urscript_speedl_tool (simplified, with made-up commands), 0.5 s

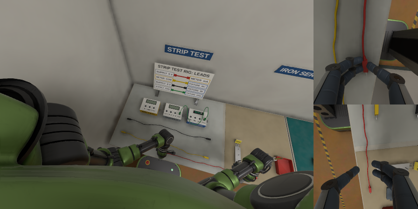R 499 924 0, 1 100 4, 26 -4 97, 28, tips 0 -23 146, 12 22 146, -12 22 146. L 34 1008 120, -1 100 1, -25 1 -97, 6, tips 0 10 143, 12 -15 145, -12 -11 146. Base. Camera 1033, 0 89 46, 100 0 0

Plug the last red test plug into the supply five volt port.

right: speedl(in_tool([0.005, -0.006, 0.079, 0.00, 0.00, 0.00]), a=5)
right: rq_move(199)
right: set_thumb([0.000, 0.000, 0.000])
right: set_index([0.000, 0.000, 0.000])
right: set_middle([0.000, 0.000, 0.000])
left: speedl(in_tool([-0.217, -0.018, -0.011, 0.03, 0.01, 0.02]), a=5)
left: rq_move(255)
left: set_thumb([0.000, 0.000, 0.000])
left: set_index([0.000, 0.000, 0.000])
left: set_middle([0.000, 0.000, 0.000])
set_base([0.000, 0.000, 0.000])
